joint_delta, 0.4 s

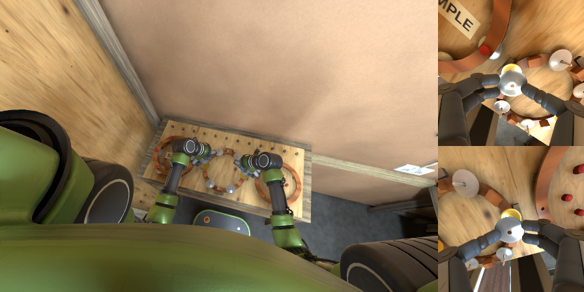R joints -19 -10 104 34 -72 120, 397 -51 83, 0 0 -100, -26 -97 0, 30, tips 0 -23 129, 12 23 131, -12 24 131. L joints 2 -16 110 33 -70 122, 399 175 88, 0 1 -100, 62 -78 -1, 30, tips 0 24 129, 12 -24 131, -12 -23 131. Torso joints 816. Base. Camera 90 15 941, 43 11 -90, 24 -97 0

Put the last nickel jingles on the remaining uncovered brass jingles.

R497495488503515492485t500504498i500497499m500496499 L490492484504526496486t500496498i500505498m500504498 B500500500
